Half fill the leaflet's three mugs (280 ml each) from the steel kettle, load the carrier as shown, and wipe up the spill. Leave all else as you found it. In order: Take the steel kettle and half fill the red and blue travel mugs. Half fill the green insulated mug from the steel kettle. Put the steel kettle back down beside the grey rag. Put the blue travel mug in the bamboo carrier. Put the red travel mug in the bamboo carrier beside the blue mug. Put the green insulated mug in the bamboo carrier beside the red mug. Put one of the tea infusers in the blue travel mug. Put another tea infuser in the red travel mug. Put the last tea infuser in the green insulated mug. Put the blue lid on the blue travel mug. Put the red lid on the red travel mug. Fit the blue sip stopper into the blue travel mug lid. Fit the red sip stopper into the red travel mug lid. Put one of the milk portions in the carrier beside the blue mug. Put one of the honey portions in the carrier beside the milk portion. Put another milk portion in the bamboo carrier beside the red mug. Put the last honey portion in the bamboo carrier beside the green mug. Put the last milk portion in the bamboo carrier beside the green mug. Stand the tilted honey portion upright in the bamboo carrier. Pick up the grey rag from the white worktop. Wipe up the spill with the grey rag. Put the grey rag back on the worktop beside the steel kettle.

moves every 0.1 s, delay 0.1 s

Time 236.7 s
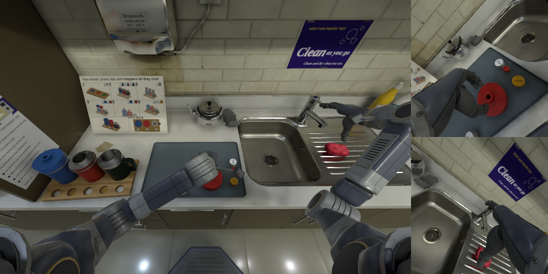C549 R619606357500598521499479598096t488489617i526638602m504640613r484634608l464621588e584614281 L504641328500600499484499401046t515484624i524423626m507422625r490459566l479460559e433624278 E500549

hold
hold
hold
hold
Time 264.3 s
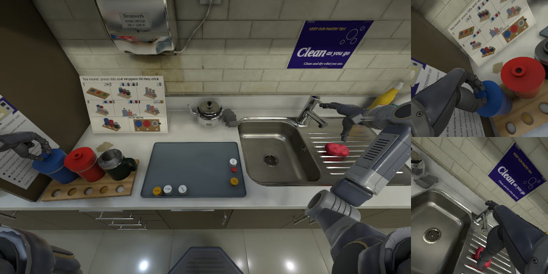C549 R619606357500598521499479598096t488489617i526638602m504640613r484634608l464621588e585614281 L347618332501600500500500400015t515469625i524440625m506439625r490457556l478458551e387603254 E500549

L501499499
Lt501488496i499505498m500505498r500500501
Lt501481494i498508497m500508497l500500501
Lt502477492i498511497m500510496
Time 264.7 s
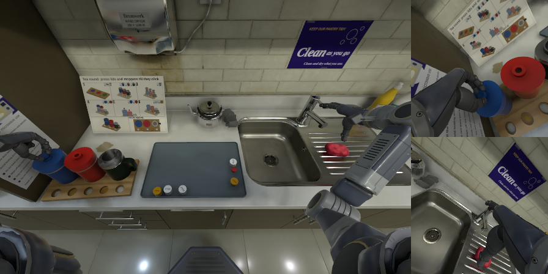C549 R619606357500598521499479598096t488489617i526638602m504640613r484634608l464621588e585614281 L347618332500600500500500400014t516469625i524440625m506439625r490457556l478458551e387603254 E500549

L500502499i498510497
L501506499i498510496m500511495r499500499l500500499
L501509499t502476491i498511496
L500511500t503473489i498512495m499512494
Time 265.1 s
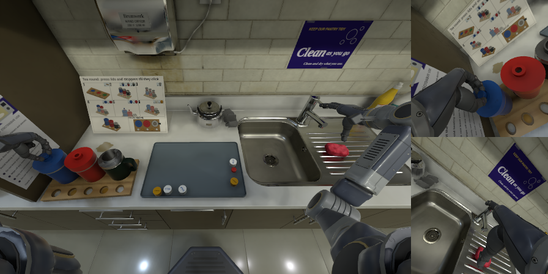C549 R619606358500598521499479598096t488489617i526638602m504640613r484634608l464621588e585614282 L347619332500600501500501400014t515468625i523440625m507439624r490457556l478458551e387604254 E500549

L500511500t503470488i498513495m499513494
Lt504468487i497514495m499514494r500499500
L500506500t504469487
L500502500
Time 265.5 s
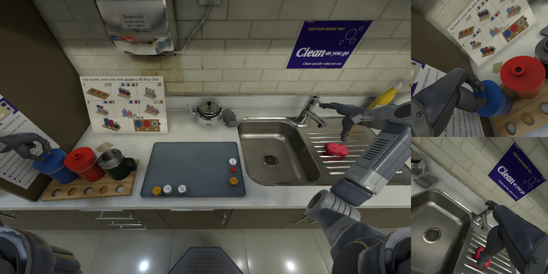C549 R619606358500598521499479598096t488489617i526638602m504640613r484634608l464621588e584614282 L347619333500600501500501400013t515468625i523441625m506439624r490457556l478458551e386604254 E500549

L500499500
L500496499
hold
hold
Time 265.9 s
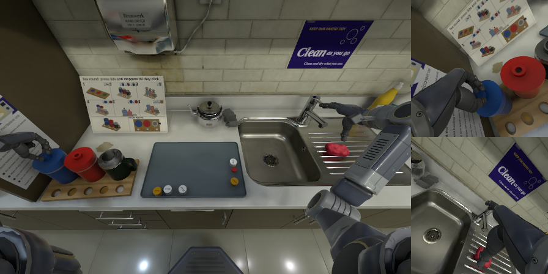C549 R619606358500598521499479598096t488489617i526638602m504640613r484634608l464621588e585614281 L347619332501600500500500400013t515468624i523440625m506439625r490457556l478458551e387603254 E500549

L501497499
Le498497498
Lt503472489i498513495m499513493
Lt502477492i498511496m499511495
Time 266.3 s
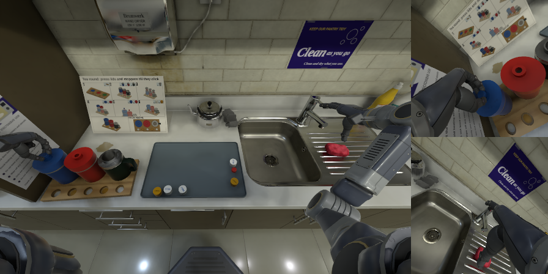C549 R620606357500598521499479598096t488489617i526638602m504640613r484634608l464621588e585614281 L347619332501600500500500400013t515468624i523440625m506439625r490457556l478458551e387603253 E500549

Lt502481494i499509497m500509496
L501498499t501493498i500503499m500503499
L501500499t500501500i500499500m501499500
Lt500502500i499498500m500498500
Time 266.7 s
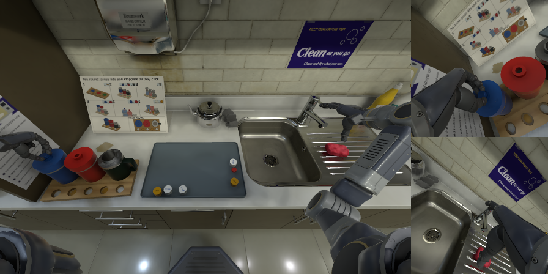C549 R619606357500598521499479598096t488489617i526638602m504640613r484634608l464621588e585614281 L347619332501600500500500400015t516469625i524440625m506439625r490457556l478458551e387603253 E500549

L500500499t500502500i499496500m500496500
L500500499t500503499i500495500m500495500
Lt500511499i500488500m500488500r500502503l501502504
Lt499511499m500491500r500501503l500501503
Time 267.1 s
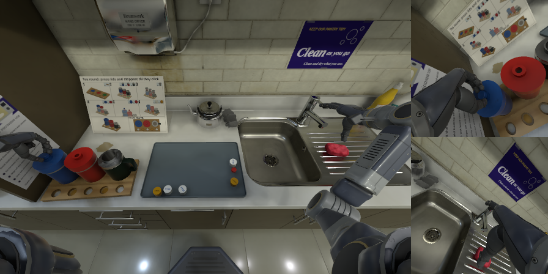C549 R619606357500598521499479598096t488489617i526638602m504640613r484634608l464621588e585614281 L347619332500600500500500400023t516472625i523435625m506434625r490457556l478458551e386603253 E500549

L502499498t500507500i501492500r500502507l501502506
L509494498500501500500t500502500m500498500r500500504
L519489499500503500500r500500504l501500503
L536492500500507500500r500500502l501500502
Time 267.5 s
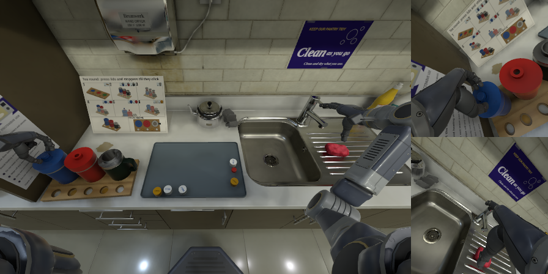C549 R619606357500598521499479598096t488489617i526638602m504640613r484634608l464621588e585614281 L351617332500600500498500400041t515481624i524425626m506426625r490459563l478461557e387604253 E500549

L550498501500510500500r500500502
L555503501500510500500l500500502
L556505501500510500500r500500501e514516498
L556505500499511499500r500501501l500500501
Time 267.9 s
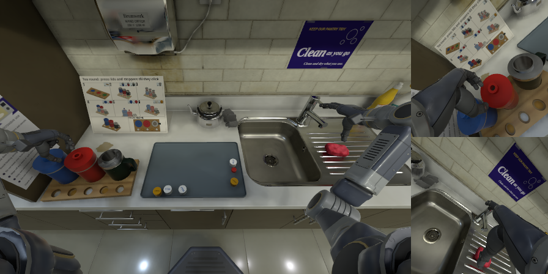C549 R619606357500598521499479598096t488489617i526638602m504640613r484634608l464621588e585614281 L374617333500600501484501401041t515481624i524425626m506426625r490459565l478461559e393611252 E500549

L555505500499511499500
L555506501500511499500r500501501
L554506501500511500500
L554505500500511500500e513510503
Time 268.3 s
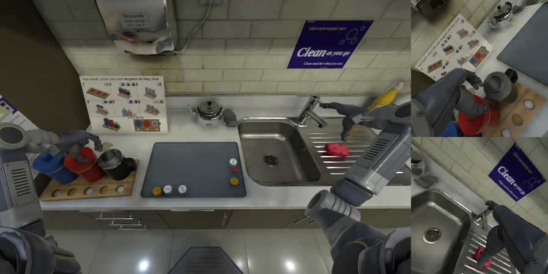C549 R619606357500598521499479598096t488489617i526638602m504640613r484634608l464621588e585614281 L395619334500600500469500405041t515481624i524425626m506426625r490460566l478461560e398616252 E500549

L554505500500510499500e512508503
L555505500500510499500e513508505
L555506501500511500500e513507507
L554506501500511500500e511506509
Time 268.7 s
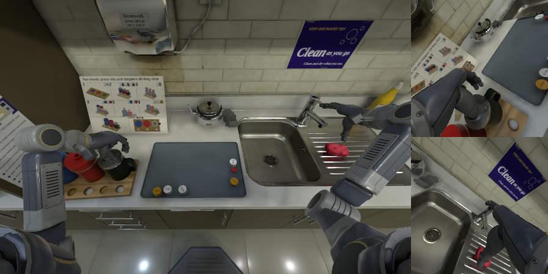C549 R619606357500598521499479598096t488489617i526638602m504640613r484634608l464621588e585614281 L419622334500600500455500411041t515481624i524425626m506426625r490460566l478461560e404620254 E500549

L554505501500510499500e510504510
L554505500500510499500e510503512
L554505500500510500500e509502514
L554505500501511500500e508501516
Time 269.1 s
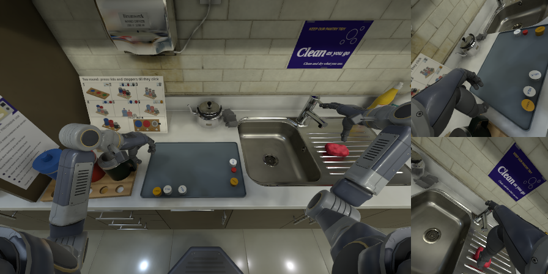C549 R619606357500598521499479598096t488489617i526638602m504640613r484634608l464621588e585614281 L446625335500600499440499420041t515481624i524425626m506426625r490460566l478461560e410622260 E500549

L554505501501511500500e508499518
L554506501500510499500e509497521
L554506501500510499500
L554505500500510499500
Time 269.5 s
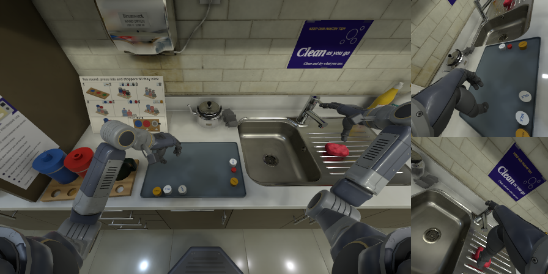C549 R619606357500598521499479598096t488489617i526638602m504640613r484634608l464621588e584614281 L467627336500600499429500429041t515481624i524425626m506426625r490460566l478461560e412621266 E500549

L554505500501510500500
L553505500501511500500
L554505501500511499500
L554505501500510499500e518488529
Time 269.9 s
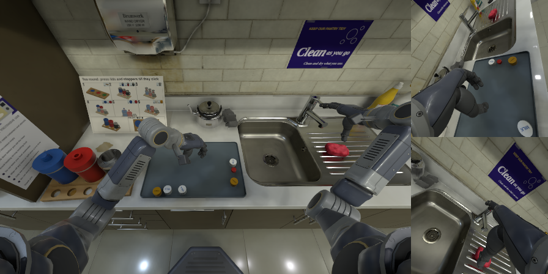C549 R619606357500598521499479598096t488489617i526638602m504640613r484634608l464621588e584614281 L494630337499600499417499444041t515481624i524425626m506426625r490460566l478461560e420618281 E500549

L553505500501510499500e521487528
L553507501501510499500e525487526
L552509501501510499500
L548515501500510499500
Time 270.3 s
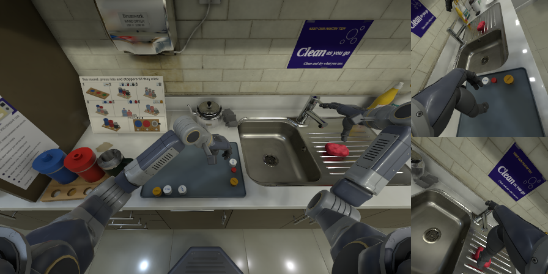C549 R619606357500598521499479598096t488489617i526638602m504640613r484634608l464621588e584614281 L517634338499600500410499457041t515481624i524425626m506426625r490460566l478461560e431612293 E500549

L541521500500508499500
L525525500501505499500
L510525500
L501516500
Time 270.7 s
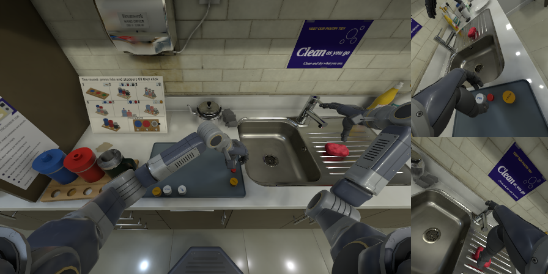C549 R619606357500598521499479598096t488489617i526638602m504640613r484634608l464621588e584614281 L530644338499600500406499465041t515481624i524425626m506426625r490460566l478461560e439612295 E500549

hold
hold
hold
hold
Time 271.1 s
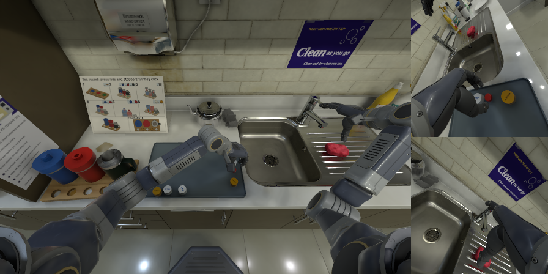C549 R619606357500598521499479598096t488489617i526638602m504640613r484634608l464621588e584614281 L530645338500600500406500465041t515481624i524425626m506426625r490460566l478461560e439612294 E500549

hold
hold
L497499499
hold
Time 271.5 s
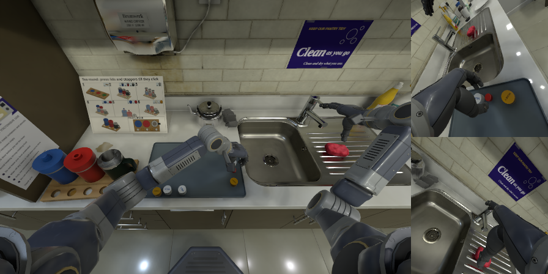C549 R619606357500598521499479598096t488489617i526638602m504640613r484634608l464621588e584614281 L530645338500600500406500465041t515481624i524425626m506426625r490460566l478461560e439612294 E500549

hold
hold
L499510499
L498520500
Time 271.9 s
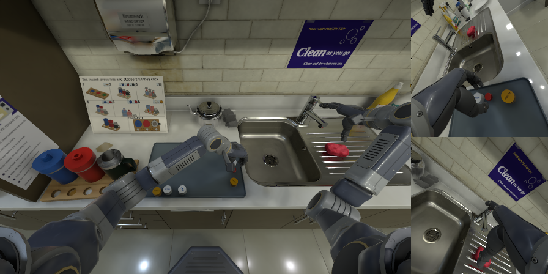C549 R619606357500598521499479598096t488489617i526638602m504640613r484634608l464621588e584614281 L530646338500600500406500465041t515481624i524425626m506426625r490460566l478461560e439612294 E500549

L498523500
L498519499
L499511499
hold
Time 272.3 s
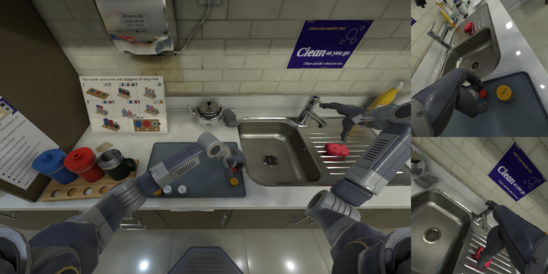C549 R619606357500598521499479598096t488489617i526638602m504640613r484634608l464621588e584614281 L529655338500600500406500465041t515481624i524425626m506426625r490460566l478461560e439615291 E500549

hold
hold
L500499497
hold
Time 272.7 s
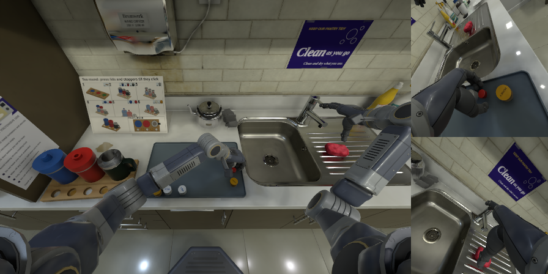C549 R619606357500598521499479598096t488489617i526638602m504640613r484634608l464621588e584614281 L529655338500600500406500465041t515481624i524425626m506426625r490460566l478461560e439615291 E500549

L500499497
hold
hold
hold
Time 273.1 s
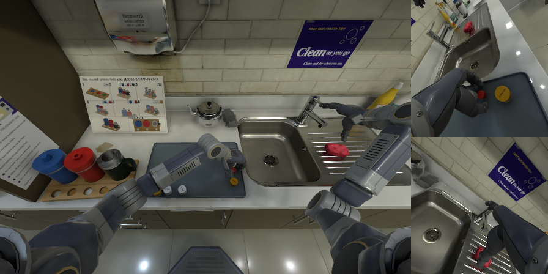C549 R619606357500598521499479598096t488489617i526638602m504640613r484634608l464621588e584614281 L530655338500600500406500465041t515481624i524425626m506426625r490460566l478461560e439616291 E500549

Lt500495500i500506500m500505500
hold
Li500506500
Lt500497500i500506500m500505500
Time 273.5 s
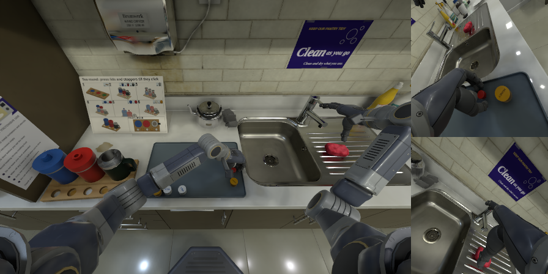C549 R619606357500598521499479598096t488489617i526638602m504640613r484634608l464621588e584614281 L530655338500600500406500465032t515477624i524430626m506430625r490460566l478461560e439616291 E500549

Lt500497500i500506500m500505500
Lt500497500i500506500
Lt500496500i500506500m500505500
Lt500496500i500506500m500505500
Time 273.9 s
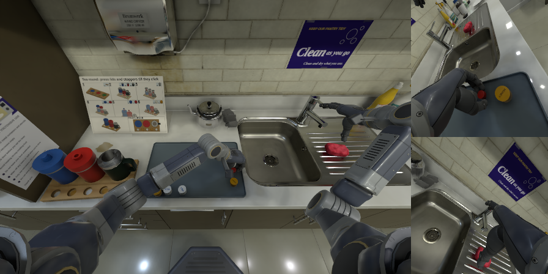C549 R619606357500598521499479598096t488489617i526638602m504640613r484634608l464621588e584614281 L530655338500600500406500465022t515474624i524438626m506435625r490460566l478461560e439616291 E500549

Lt500496500i500506500m500505500
Lt499496500i500506500m500505500
Lt499500500i499503500m500501500
Lt500495499i499503499m500502499
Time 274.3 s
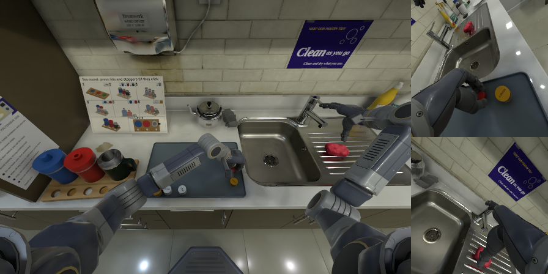C549 R619606357500598521499479598096t488489617i526638602m504640613r484634608l464621588e584614281 L530655338500600500406500465016t515472625i525443626m506440626r490460566l478461560e439616291 E500549

L499500499t501490497i499503498m500503498r500500497l501500498
Lt502487497i499505498m500505498
Li499505498r500500497l501500497
Lt501488497i499507498m500506498r500500497l501500497
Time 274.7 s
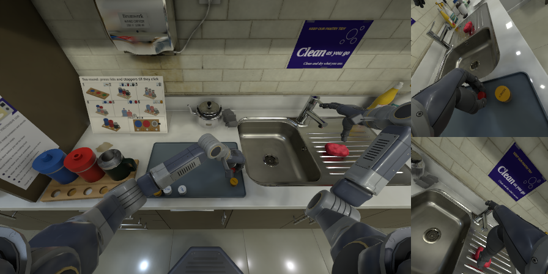C549 R619606357500598521499479598096t488489617i526638602m504640613r484634608l464621588e584614281 L530655338500600500406500465014t515470624i524443626m506439625r490460563l479461558e439616291 E500549

hold
Lr500500497l500500498
Li498506498r500499497l500500498
L498494499
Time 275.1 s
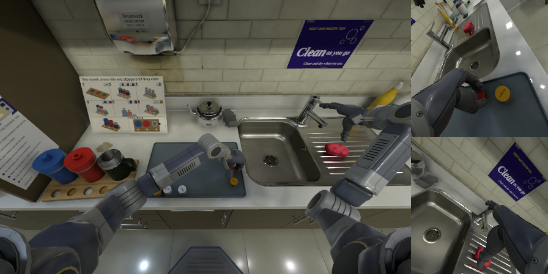C549 R619606357500598521499479598096t488489617i526638602m504640613r484634608l464621588e584614281 L530655338500600500406500465014t515470624i525444626m507440625r490460560l479461555e439616291 E500549

L498485499r500499497l500499498e498493507
L491475499500499500500e493493507
L480470498500496500500e487497502
L466472499500492500500r500499499l500499498
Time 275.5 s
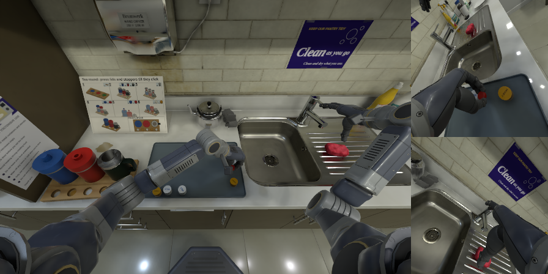C549 R619606357500598521499479598096t488489617i526638602m504640613r484634608l464621588e584614281 L527648338500600500407500463014t515470624i524443626m507440625r490459557l478460553e437614292 E500549

L454479498500490500500
L447485498499489500500
L445488498499488500500t502488497r499499499
L445489498500488501500
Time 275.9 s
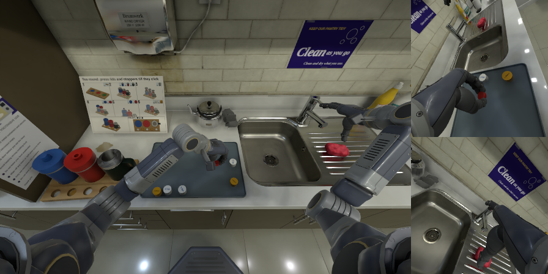C549 R619606357500598521499479598096t488489617i526638602m504640613r484634608l464621588e584614281 L505638337501600500415501447014t515470624i524443626m507440625r490458556l478459551e425619282 E500549

L446489498500488501500e480507475
L446488498499488500500e482506476
L445488497499488500500e485506476
L444489498499488501500e488505478
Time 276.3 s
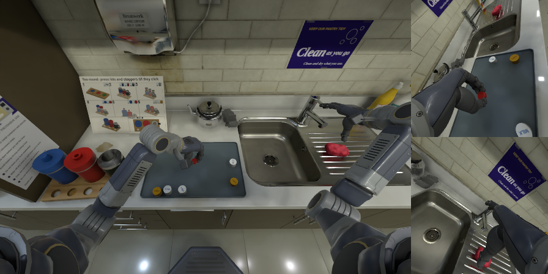C549 R619606357500598521499479598096t488489617i526638602m504640613r484634608l464621588e584614281 L481633337501600500426501433014t516470624i524443626m507440625r489458556l478459551e417622270 E500549

L445489498500488501500e489503480
L445488498500488501500
L445488498499487500500
L445488498499487500500
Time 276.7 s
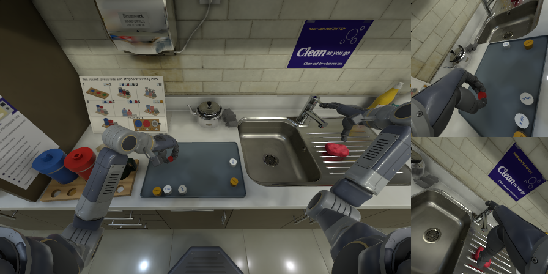C549 R619606357500598521499479598096t488489617i526638602m504640613r484634608l464621588e584614281 L460628336500600500438500422014t516470624i524443626m507440625r489458556l478459551e414624264 E500549

L446489498500488501500
L446489498500488501500
L445488498500488500500e485493493
L446488498500488500500
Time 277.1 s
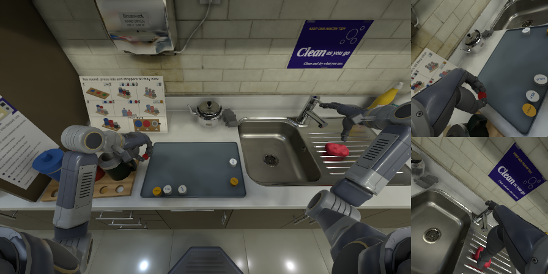C549 R619606357500598521499479598096t488489617i526638602m504640613r484634608l464621588e585614281 L437624336500600500454500411014t516470624i524443626m507440625r489458556l478459551e411623258 E500549

L446488498499488501500
L446488498499488501500
L446488498500488500500
L446488498500488500500e483488496
